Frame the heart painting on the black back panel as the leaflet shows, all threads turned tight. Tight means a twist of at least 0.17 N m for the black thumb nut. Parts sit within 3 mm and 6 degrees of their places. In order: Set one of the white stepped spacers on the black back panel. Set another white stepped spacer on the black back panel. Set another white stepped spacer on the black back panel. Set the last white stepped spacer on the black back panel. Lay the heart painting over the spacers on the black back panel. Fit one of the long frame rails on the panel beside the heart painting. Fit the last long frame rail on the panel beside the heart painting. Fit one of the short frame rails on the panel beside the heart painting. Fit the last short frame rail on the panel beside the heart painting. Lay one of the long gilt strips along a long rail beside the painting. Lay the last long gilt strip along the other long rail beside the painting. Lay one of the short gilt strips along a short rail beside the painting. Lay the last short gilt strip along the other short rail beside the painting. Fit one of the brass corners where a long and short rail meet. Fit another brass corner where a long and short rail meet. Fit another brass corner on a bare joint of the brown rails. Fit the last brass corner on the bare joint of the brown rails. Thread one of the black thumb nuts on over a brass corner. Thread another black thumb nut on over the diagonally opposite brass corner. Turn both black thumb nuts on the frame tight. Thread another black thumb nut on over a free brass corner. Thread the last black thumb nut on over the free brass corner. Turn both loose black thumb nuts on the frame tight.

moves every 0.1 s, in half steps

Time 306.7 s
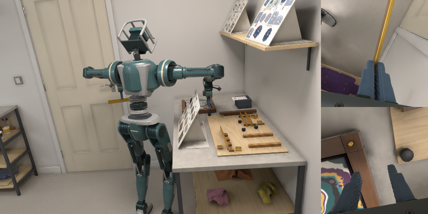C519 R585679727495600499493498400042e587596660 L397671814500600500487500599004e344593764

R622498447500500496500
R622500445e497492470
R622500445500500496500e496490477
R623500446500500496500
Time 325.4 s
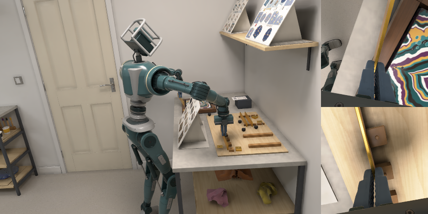C519 R583686607500600498600500493004e543595556 L531671779500600499599500511004e457599791

hold
hold
R499470502502500501500 L526506490500514500500
R498440503 L552512481500528500500
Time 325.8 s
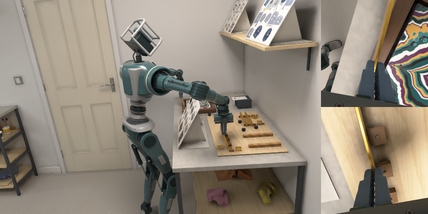C519 R583682607500600499600500493004e542595556 L534672778500600499600500504004e459600790

R500430504 L553528479500528500500
R501438503 L536538486500518500500
R499460502 L517530494
L505512498501504498500
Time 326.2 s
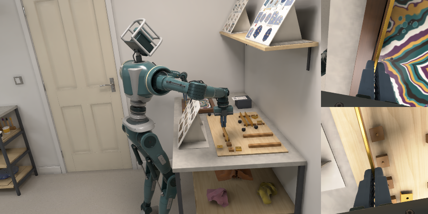C519 R583672608499600499600501493004e539593553 L541678775500600499600500493004e468603787

hold
L500500500500500500500
R500500500500498500500
hold
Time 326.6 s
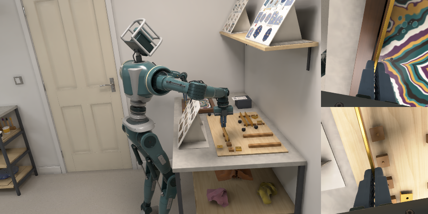C519 R583672608499600499600501494004e539593553 L541678775500600499600500492004e468603787

R500500500
hold
L499502502
L497506501
L497510501498500499500
L500510500
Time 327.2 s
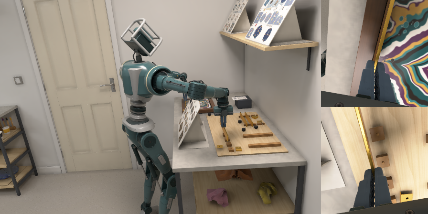C519 R583672608499600499600501494004e539593553 L540679775500600499600500492004e468604787

L502510501
L500510500
L498512499
L500512500
